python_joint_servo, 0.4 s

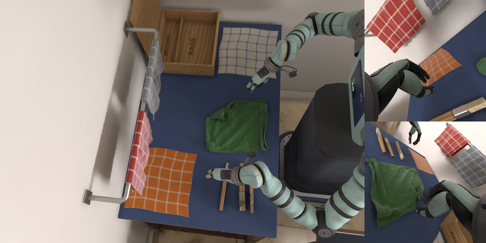R joints 27 41 -30 134 60 -92 53, 413 -111 111, 11 8 -99, 81 57 13, 18, tips 13 24 105, 18 55 105, 4 55 105. L joints 23 35 -10 114 41 -85 61, 545 263 104, 26 -9 -96, -96 -12 -25, 19, tips 13 -24 104, 17 -55 105, 3 -55 106. Torso joints 237. Base. Camera 519 560 1364, 13 -37 -92, -99 -12 -9
right.servo_j([0.472, 0.713, -0.515, 2.335, 1.053, -1.607, 0.918])
right.gripper.move(0.018)
right.move_thumb(0.013, 0.024, 0.105)
right.move_index(0.018, 0.055, 0.105)
right.move_middle(0.004, 0.055, 0.105)
left.servo_j([0.400, 0.604, -0.167, 1.988, 0.720, -1.479, 1.069])
left.gripper.move(0.019)
left.move_thumb(0.013, -0.024, 0.104)
left.move_index(0.017, -0.055, 0.105)
left.move_middle(0.003, -0.055, 0.106)
torso.move(0.237)
base.move(0.000, 0.000, 0.000)

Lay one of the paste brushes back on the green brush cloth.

right.servo_j([0.473, 0.713, -0.515, 2.336, 1.055, -1.609, 0.919])
right.move_index(0.017, 0.054, 0.106)
left.servo_j([0.432, 0.654, -0.155, 1.977, 1.016, -1.767, 1.036])
